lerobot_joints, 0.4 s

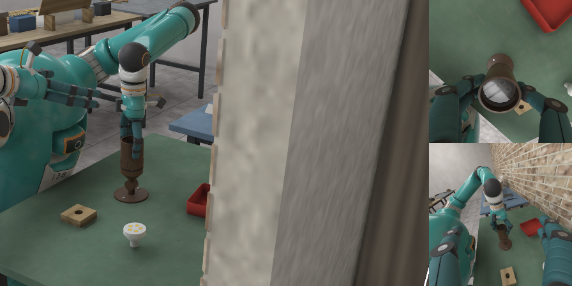R joints 40 70 58 128 -44 80 -85, 301 -236 1193, 30 92 -25, 93 -34 -13, 126, tips 0 -75 146, 12 74 147, -12 74 147. L joints 147 42 -88 112 -60 78 46, 349 -32 983, 0 1 -100, 63 -77 0, 49, tips 0 34 145, 12 -33 146, -12 -33 146. Torso joints 380. Camera 920 -1236 1563, -26 88 -38, 95 31 7
{"right_j1.pos": 39.7, "right_j2.pos": 70.2, "right_j3.pos": 57.7, "right_j4.pos": 128.3, "right_j5.pos": -43.8, "right_j6.pos": 80.2, "right_j7.pos": -85.4, "right_grip.pos": 100, "right_thumb_x.pos": 0.0, "right_thumb_y.pos": -74.9, "right_thumb_z.pos": 145.6, "right_index_x.pos": 11.5, "right_index_y.pos": 73.6, "right_index_z.pos": 146.7, "right_middle_x.pos": -11.5, "right_middle_y.pos": 73.6, "right_middle_z.pos": 146.7, "left_j1.pos": 146.9, "left_j2.pos": 42.3, "left_j3.pos": -87.6, "left_j4.pos": 112.3, "left_j5.pos": -59.7, "left_j6.pos": 78.3, "left_j7.pos": 45.9, "left_grip.pos": 39, "left_thumb_x.pos": 0.0, "left_thumb_y.pos": 33.5, "left_thumb_z.pos": 145.0, "left_index_x.pos": 11.5, "left_index_y.pos": -32.7, "left_index_z.pos": 146.4, "left_middle_x.pos": -11.5, "left_middle_y.pos": -33.1, "left_middle_z.pos": 146.4, "t1.pos": 379.7}

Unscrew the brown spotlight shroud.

{"right_j1.pos": 39.6, "right_j2.pos": 70.1, "right_j3.pos": 57.7, "right_j4.pos": 128.3, "right_j5.pos": -43.8, "right_j6.pos": 80.2, "right_j7.pos": -85.4, "right_grip.pos": 100, "right_thumb_x.pos": 0.0, "right_thumb_y.pos": -74.9, "right_thumb_z.pos": 145.6, "right_index_x.pos": 11.5, "right_index_y.pos": 73.6, "right_index_z.pos": 146.8, "right_middle_x.pos": -11.5, "right_middle_y.pos": 73.6, "right_middle_z.pos": 146.8, "left_j1.pos": 153.1, "left_j2.pos": 42.5, "left_j3.pos": -95.0, "left_j4.pos": 112.6, "left_j5.pos": -55.5, "left_j6.pos": 72.5, "left_j7.pos": 94.4, "left_grip.pos": 27, "left_thumb_x.pos": 0.0, "left_thumb_y.pos": 4.9, "left_thumb_z.pos": 135.2, "left_index_x.pos": 11.5, "left_index_y.pos": -10.1, "left_index_z.pos": 140.5, "left_middle_x.pos": -11.5, "left_middle_y.pos": -10.3, "left_middle_z.pos": 140.5, "t1.pos": 380.0}
